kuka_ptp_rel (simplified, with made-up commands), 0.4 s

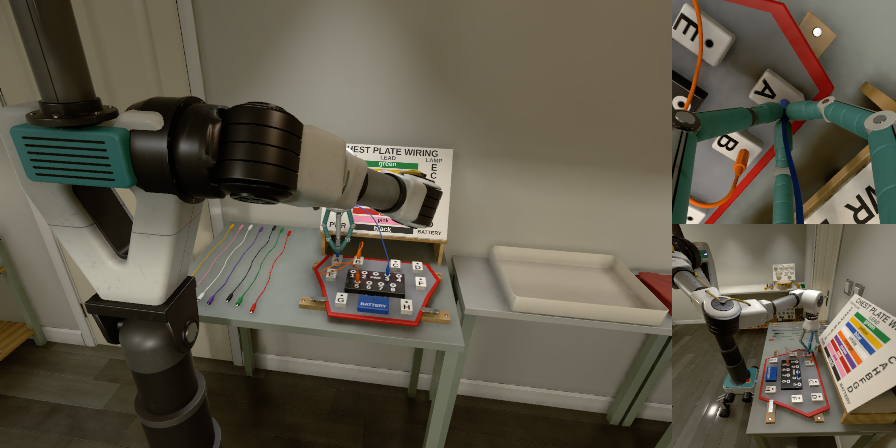R joints 57 39 -71 90 65 -87 39, 608 -231 928, 1 0 -100, 99 14 1, 4, tips 0 -8 200, 7 4 199, -8 4 199. Torso joints 521. Base. Camera -415 -365 1549, 88 12 -46, 14 -99 2

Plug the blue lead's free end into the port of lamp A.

PTP_REL {A1 1.70, A2 1.02, A3 1.21, A4 2.86, A5 1.50, A6 -3.00, A7 1.19}
GRIP(9.4)
SET_thumb({thumb_x 0.0, thumb_y -3.3, thumb_z -0.7})
SET_index({index_x 4.5, index_y 1.9, index_z 0.3})
SET_middle({middle_x -5.4, middle_y 2.1, middle_z 0.3})
